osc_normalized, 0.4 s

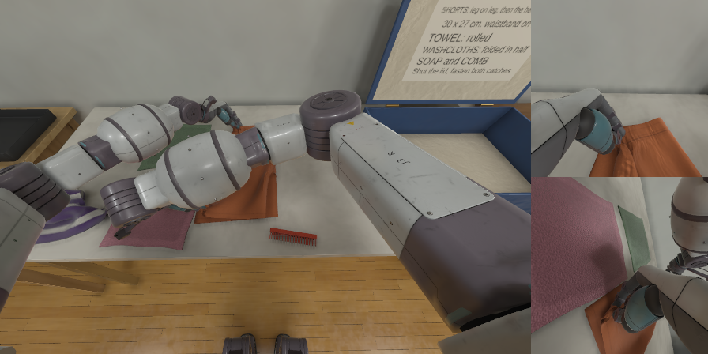R 495 208 49, 6 -58 -81, 91 37 -20, 0, tips 24 54 151, 33 72 154, 6 70 153. L 885 123 49, 0 -65 -76, -100 -6 5, 0, tips 16 -59 149, 27 -65 153, 5 -72 155. Base. Head 0 54. Camera 194 0 621, 58 0 -81, 0 -100 0

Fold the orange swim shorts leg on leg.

[0.000, -0.006, -0.001, 0.000, 0.000, 0.000, 1.00, 0.000, 0.000, 0.000, 0.000, 0.000, 0.000, 0.000, 0.000, 0.000, -0.006, -0.012, -0.001, 0.000, 0.000, 0.000, 1.00, 0.000, 0.000, 0.000, 0.000, 0.000, 0.000, 0.000, 0.000, 0.000, 0.000, 0.000, 0.000, 0.000, 0.000]
